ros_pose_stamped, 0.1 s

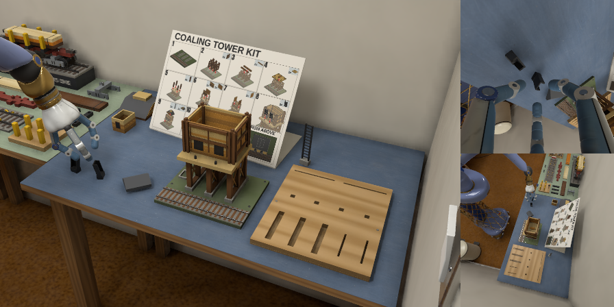R 622 111 61, 16 -36 -92, 36 -84 40, 44, tips 0 -30 147, 26 15 147, -26 15 147. Base. Camera -132 -633 733, 76 34 -56, 42 -91 1
pose: {position: {x: 0.6220, y: 0.1106, z: 0.0614}, orientation: {x: 0.959, y: 0.198, z: 0.044, w: 0.198}}
gripper: {position: 0.0438}
thumb: {thumb_x: 0.0000, thumb_y: -0.0299, thumb_z: 0.1466}
index: {index_x: 0.0256, index_y: 0.0149, index_z: 0.1469}
middle: {middle_x: -0.0262, middle_y: 0.0150, middle_z: 0.1469}
base: {forward: 0.0000, left: 0.0000, turn_left: 0.000}

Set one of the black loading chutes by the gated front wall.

pose: {position: {x: 0.6224, y: 0.1086, z: 0.0578}, orientation: {x: 0.959, y: 0.196, z: 0.043, w: 0.200}}
gripper: {position: 0.0440}
index: {index_x: 0.0257, index_y: 0.0150, index_z: 0.1469}
middle: {middle_x: -0.0263, middle_y: 0.0151, middle_z: 0.1468}
base: {forward: -0.0001, left: 0.0000, turn_left: 0.000}
